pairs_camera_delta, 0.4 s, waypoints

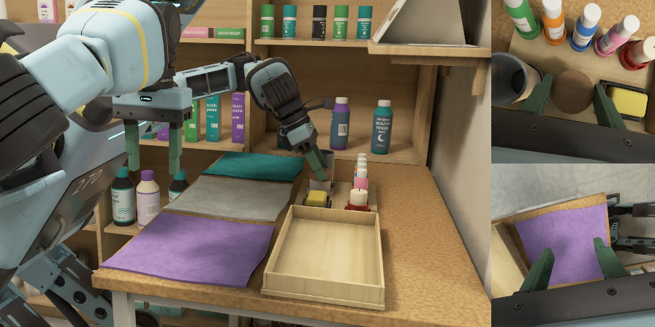R -144 1 769, -3 96 27, -97 -9 21, 57. L 178 18 1138, 48 87 13, -22 26 -94, 55. Base. Camera 397, 2 -96 -27

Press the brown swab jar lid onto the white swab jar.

R: position x=+0 y=+0 z=+0 | L: position x=+0 y=-4 z=-1 rotation rx=+0.0 ry=+0.0 rz=-0.1 grip=-10 | base forward=+0 left=+0 turn_left=+0.0
